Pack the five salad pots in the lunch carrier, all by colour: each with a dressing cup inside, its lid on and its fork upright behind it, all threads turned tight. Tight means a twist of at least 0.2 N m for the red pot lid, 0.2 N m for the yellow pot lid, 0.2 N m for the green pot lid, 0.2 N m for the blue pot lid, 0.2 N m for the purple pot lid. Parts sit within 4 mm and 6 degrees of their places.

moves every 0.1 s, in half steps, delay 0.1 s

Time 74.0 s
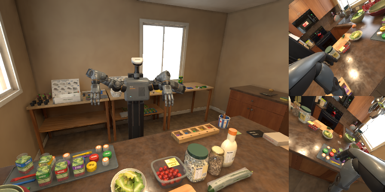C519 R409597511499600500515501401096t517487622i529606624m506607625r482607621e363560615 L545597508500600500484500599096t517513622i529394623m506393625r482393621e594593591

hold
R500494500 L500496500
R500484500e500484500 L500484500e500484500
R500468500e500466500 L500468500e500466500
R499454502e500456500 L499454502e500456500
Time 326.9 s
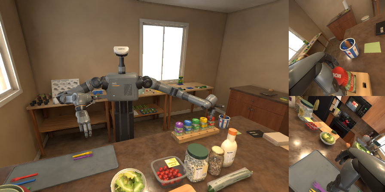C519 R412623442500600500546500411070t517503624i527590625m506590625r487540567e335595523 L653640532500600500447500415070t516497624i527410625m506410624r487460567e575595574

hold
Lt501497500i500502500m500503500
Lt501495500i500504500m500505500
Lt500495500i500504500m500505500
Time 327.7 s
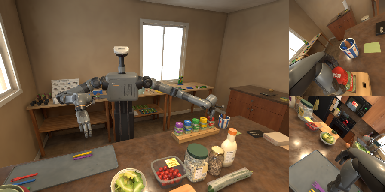C519 R412623442500600500547500411070t517503624i527590625m506590625r487540567e335595523 L653640531500600500447500415056t517490624i527417625m506418624r487460567e575595575

Lt500501500i500505500m500505500
Li500505500m500499500
Li500505500m500499500
Lt500498500i500501500m500501500
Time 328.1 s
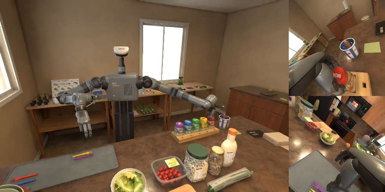C519 R412623442500600500546500411070t517503624i527590625m506590625r487540567e335595523 L653640532500600500447500415053t517491624i526423625m506420624r487460567e575595575

Lt500489499i500503499m500505499r500500499
Lt501481498i500507498m500509498r500500497
Lt501477497i499510498m500510498
L500498500500504500500m500510498r500500497
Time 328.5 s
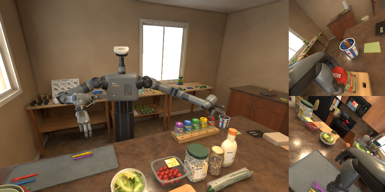C519 R412623442500600500546500411070t517503624i527590625m506590625r487540567e335595523 L653640531500600500447500415049t517488623i526423624m506421624r487460565e575595575

L500498500498524499500t502478497i499512499m500512498r500500497
L501498503499552497500r500500497
L499500502499578497500r500500497
L500500500500596500500e481482594
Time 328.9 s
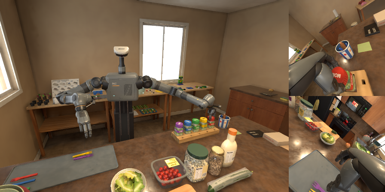C519 R412623441500600500547500411070t517503624i527590625m506590625r487540567e335595523 L654640531501600500427501432048t517488623i526424625m506422625r487460561e574595581

L500498500500606500500i499511498r500499497
L500498500498608499500
L500500500498608499500e474482569
L499498502498606499500r500499498
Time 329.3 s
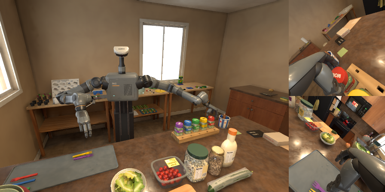C519 R412623442500600500547500411070t517503624i527590625m506590625r487540567e335595523 L653641531500600500400500502048t517488624i526424625m506422625r487459558e569591599

L499498502498598499500
L500498500498590499500
L500500500498588499500
L499500502498586499500
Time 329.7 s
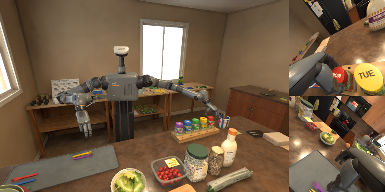C519 R412623442500600500546500411070t517503624i527590625m506590625r487540567e335595523 L653641531500600501431500573048t518488624i526424625m506422625r487458556e567586606

L497500501499588502500
L498502499499594502500
L498504499497598501500
L496502498497588501500
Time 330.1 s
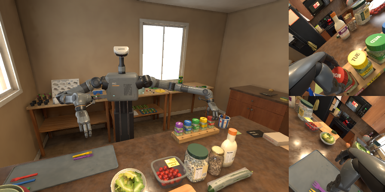C519 R412623442500600500546500411070t517503624i527590625m506590625r487540567e335595523 L653641531501600500482500598048t518488624i526424625m506422625r487458556e571587598

L496502498499572502500t500478497r500499500
L498500499499542502500
L498500499499516502500
hold
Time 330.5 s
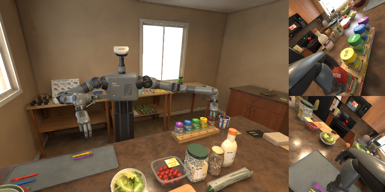C519 R412623441500600500547500411070t517503624i527590625m506590625r487540567e335595523 L652641531500600499525500597048t517488624i526424625m506422625r486457556e577585578

hold
hold
L500500496
L499500497t500488499i500506499m500506499
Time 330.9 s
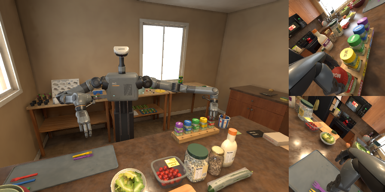C519 R412623442500600500547500411070t517503624i527590625m506590625r487540567e335595523 L652641531500600500525500597048t517488624i526424625m506422625r486457556e578585577

Lt500499500i500501500m500501500
L500494500t500501500i500499500m500499500
L500486500t500501500i500498500m500498500
L500482500500490500500t500501500i500498500m500498500
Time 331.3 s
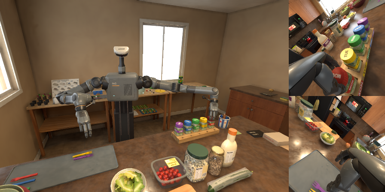C519 R412623442500600500546500411070t517503624i527590625m506590625r487540567e335595523 L652640531500600500525500597052t517490624i526423625m506421625r486457556e578585577

L501480503502466501500t500502500i500497500m500497500
L500486504502438501500t500506500i501490500m500491500r500501503
L500490504501416498500t500508500i501488500m500490500r500502506e470496611
L502496505501404498500t500505500i501492500r500503507
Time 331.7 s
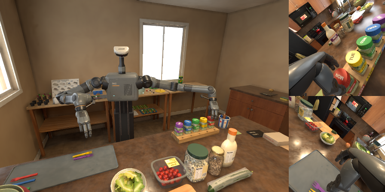C519 R412623442500600500546500411070t517503624i527590625m506590625r487540567e335595523 L653637531500600501485499599067t517496624i527413625m506413625r487458559e573585595

L501498503500406500500t500501500r500501506
L501500498498412499500r500500504e477490551
L502500496498414499500r500500503
L501502498498412499500t500499500
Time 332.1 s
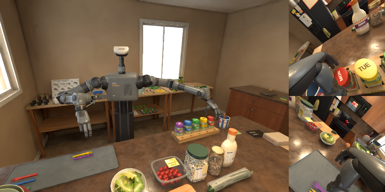C519 R412623442500600500546500411070t517503624i527590625m506590625r487540567e335595523 L653637531500600501427499568071t517497624i527410625m506410625r487460566e568582607

L502500501500408500500
L502502501500402500500
L503500497500398500500
L502500496500396500500
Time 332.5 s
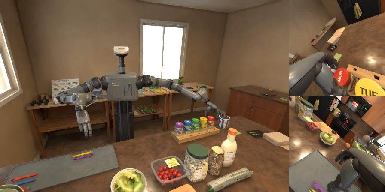C519 R412623442500600500547500411070t517503624i527590625m506590625r487540567e335595523 L653637531500600500400500505070t517497624i527410625m506410625r487460566e569584603

L501500498500394500500e529504428
L500500500501394503500
L502502501501408503500
L501508498502426501500
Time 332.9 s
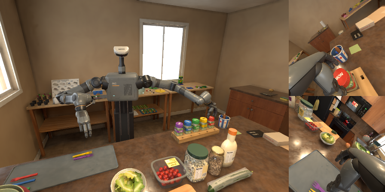C519 R412623442500600500546500411070t517503624i527590625m506590625r487540567e335595523 L653637531500600499423500437070t517497624i527410625m506410625r487460566e575586587

L500514500502450501500
L500518500
L499516502
L499508502
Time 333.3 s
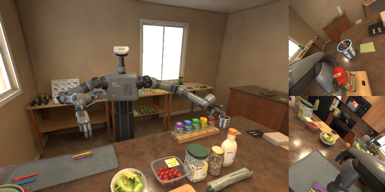C519 R412623441500600500546500411070t517503624i527590625m506590625r487540567e335595523 L653640531501600500439500421070t517497624i527410625m506410625r487460566e577588580

hold
hold
Li500499500
Lt500495500i500504500m500505500
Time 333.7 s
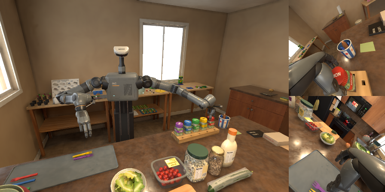C519 R412623442500600500546500411070t517503624i527590625m506590625r487540567e335595523 L653641531501600500438500421070t517497624i527410625m506410625r487460566e576588580

hold
Lt500495500
Lt500496500i500504500m500505500
Lt500496500i500504500m500505500
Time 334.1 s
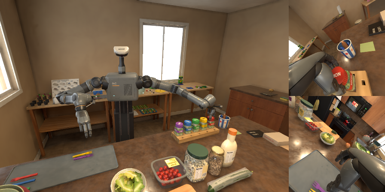C519 R412623442500600500547500411070t517503624i527590625m506590625r487540567e335595523 L653641531500600500438500421061t517492624i527414625m506414625r487460566e576588580

Lt500496500i500504500m500505500
Lt500496500i500504500m500506500
Lt500496500i500504500m500501500
Lt500501500i500505500m500500499
